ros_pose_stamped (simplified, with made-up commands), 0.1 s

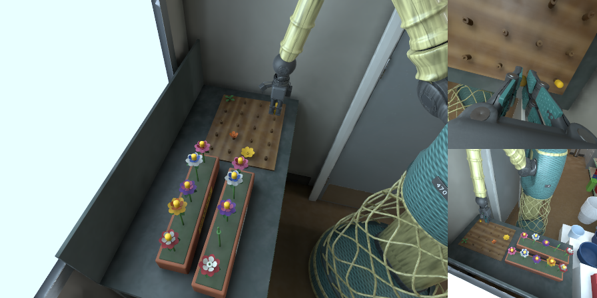R 401 -597 92, 2 -1 -100, -48 -88 0, 12. Base. Camera 808 222 912, -13 -62 -78, -97 22 -2
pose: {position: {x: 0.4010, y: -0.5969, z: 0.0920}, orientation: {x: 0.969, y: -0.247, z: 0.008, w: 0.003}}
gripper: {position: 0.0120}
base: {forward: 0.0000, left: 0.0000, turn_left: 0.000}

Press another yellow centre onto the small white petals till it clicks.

pose: {position: {x: 0.4241, y: -0.5635, z: 0.1269}, orientation: {x: 0.969, y: -0.246, z: 0.007, w: 0.002}}
gripper: {position: 0.0004}
base: {forward: -0.0001, left: 0.0000, turn_left: 0.000}
